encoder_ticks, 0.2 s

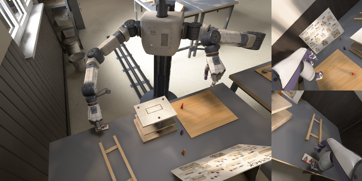R joints 70 37 -71 62 79 -51 -9, 726 -248 69, 1 1 -100, 87 49 1, 41, tips 15 19 124, 23 75 125, 6 75 125, -10 40 66, -22 39 60. L joints 94 74 -73 130 67 -100 79, 460 327 276, 1 -1 -100, -88 -48 0, 28, tips 15 -17 124, 15 -77 125, 6 -44 75, -10 -40 67, -21 -39 59. Torso joints 649. Base. Camera 1163 162 878, -66 -25 -71, -27 96 -8
2842,2471,1244,2749,2942,1468,1942,41,15,19,124,23,75,125,6,75,125,-10,40,66,-22,39,60,3119,2884,1216,3531,2809,912,2952,28,15,-17,124,15,-77,125,6,-44,75,-10,-40,67,-21,-39,59,649,0,0,2048

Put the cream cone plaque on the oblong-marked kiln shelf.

2825,2458,1251,2705,2960,1479,1888,42,15,18,124,23,74,125,6,75,125,-10,40,66,-21,39,59,3121,2884,1216,3529,2810,904,2943,28,16,-17,124,16,-76,126,6,-44,75,-10,-40,67,-22,-39,58,649,0,0,2048
